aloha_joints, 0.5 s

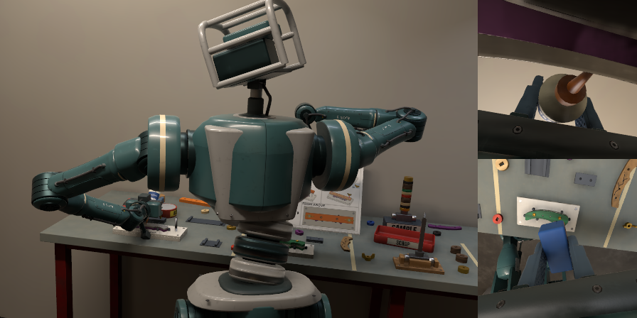R joints 114 63 -97 139 -72 91 -105, 292 -210 1027, 1 0 -100, 1 -100 0, 30. L joints 40 61 -80 105 -71 -38 -45, 541 225 891, 94 -35 -1, 35 94 -1, 39. Torso joints 383. Base. Camera -1063 243 1388, 96 -18 -21, -18 -98 5
[0.704, 1.062, -1.398, 1.830, -1.236, -0.657, -0.787, 0.36, 1.998, 1.097, -1.697, 2.423, -1.263, 1.590, -1.832, 0.27, 0.383, 0.000, 0.000, 0.000]

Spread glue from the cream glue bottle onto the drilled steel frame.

[0.711, 1.006, -1.439, 1.897, -1.130, -0.732, -0.944, 0.30, 1.997, 1.097, -1.697, 2.424, -1.264, 1.590, -1.832, 0.19, 0.383, 0.000, 0.000, 0.000]
